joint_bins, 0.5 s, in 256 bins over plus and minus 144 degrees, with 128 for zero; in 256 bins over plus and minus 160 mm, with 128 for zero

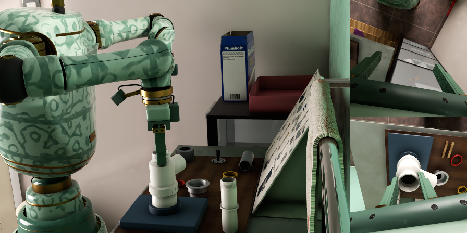R joints 100 76 -88 109 -126 111 166, 447 -403 161, 0 0 -100, -19 98 0, 40. L joints 105 53 -95 135 123 -105 115, 364 192 153, 0 0 -100, 0 100 0, 110. Torso joints 267. Base. Camera 634 -1375 514, -15 95 -26, 99 14 -6

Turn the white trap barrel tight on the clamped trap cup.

128 128 128 128 128 128 128 162 128 128 128 128 128 128 128 255 128 128 128 128
